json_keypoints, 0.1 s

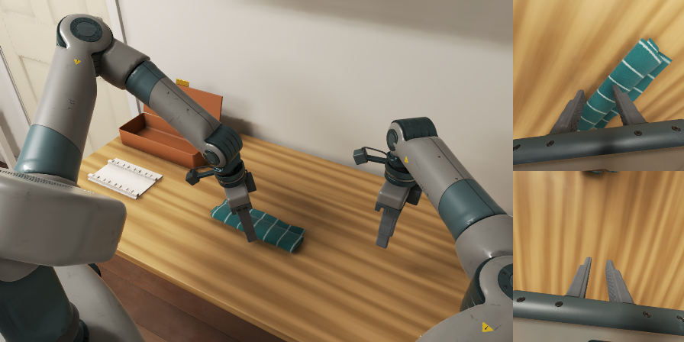R 692 2 102, 0 0 -100, 95 32 0, 29. L 521 270 33, 19 -9 -98, 45 89 0, 56. Base. Camera 74 -306 778, 50 61 -61, 77 -64 -1
{"right": {"points": [691.8, 1.4, 222.3, 668.4, -6.3, 102.3, 715.1, 9.3, 102.3]}, "left": {"points": [498.7, 281.8, 150.0, 538.4, 304.4, 32.7, 503.8, 236.5, 32.6]}, "base": [0.0, 0.0, 0.000]}

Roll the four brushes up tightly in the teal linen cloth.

{"right": {"points": [691.2, 1.2, 222.6, 668.0, -6.4, 102.6, 714.6, 9.2, 102.6]}, "left": {"points": [522.1, 289.4, 144.0, 561.9, 311.9, 26.7, 527.2, 244.0, 26.7]}}
